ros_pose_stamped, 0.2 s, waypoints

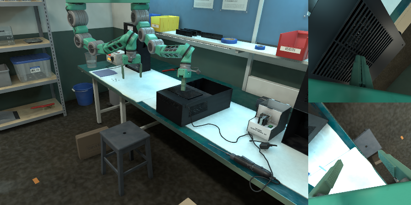R 470 77 967, 0 0 -100, 0 -100 0, 104. L 689 351 917, 26 -14 -96, 68 -67 28, 0. Base. Camera 1849 -154 1454, -87 24 -44, 26 96 1
right_pose: {position: {x: 0.4704, y: 0.0773, z: 0.9669}, orientation: {x: 1.000, y: 0.000, z: 0.000, w: 0.000}}
right_gripper: {position: 0.1040}
left_pose: {position: {x: 0.6892, y: 0.3507, z: 0.9170}, orientation: {x: 0.910, y: 0.387, z: 0.095, w: 0.115}}
left_gripper: {position: 0.0000}
base: {forward: 0.0000, left: 0.0000, turn_left: 0.000}

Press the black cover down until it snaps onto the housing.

right_pose: {position: {x: 0.4702, y: 0.0776, z: 0.9666}, orientation: {x: 1.000, y: 0.000, z: 0.000, w: 0.000}}
left_pose: {position: {x: 0.6881, y: 0.3524, z: 0.9148}, orientation: {x: 0.910, y: 0.386, z: 0.097, w: 0.114}}
base: {forward: -0.0001, left: -0.0001, turn_left: 0.000}
